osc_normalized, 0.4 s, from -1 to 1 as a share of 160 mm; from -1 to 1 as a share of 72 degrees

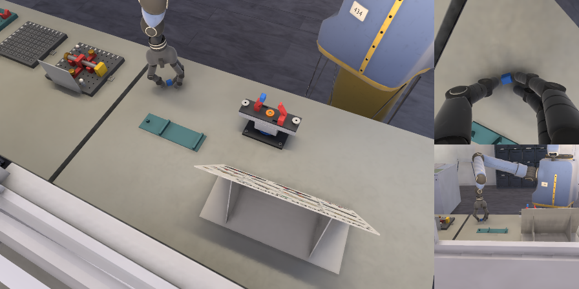R 749 -424 873, 1 1 -100, -84 54 0, 29, tips 0 -26 177, 15 25 178, -15 25 178. Base. Camera 1089 376 1746, -29 -44 -85, -77 63 -6

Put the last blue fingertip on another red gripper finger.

[0.000, 0.000, 0.000, 0.000, 0.000, 0.000, 0.77, 0.000, 0.031, 0.000, 0.000, -0.033, 0.000, 0.000, -0.038, 0.000, 0.000, 0.000, 0.000]
